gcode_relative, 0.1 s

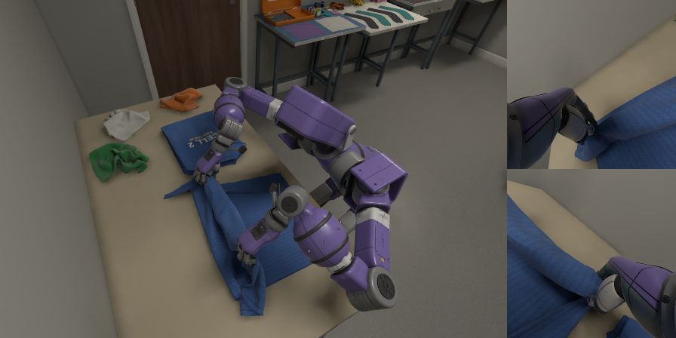R 500 -185 862, 2 1 -100, 99 14 2, 2, tips 13 45 121, 20 60 125, 4 65 127, -12 70 123. L 521 169 927, 3 0 -100, -100 0 -3, 0, tips 11 -49 120, 19 -58 125, 3 -57 126, -12 -51 122. Base. Camera 718 515 1697, -34 -59 -73, -88 48 2

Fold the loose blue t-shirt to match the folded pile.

T1 G91 G1 X-2.9 Y0.0 Z0.4 A0.0 B0.0 C0.0 S0.0
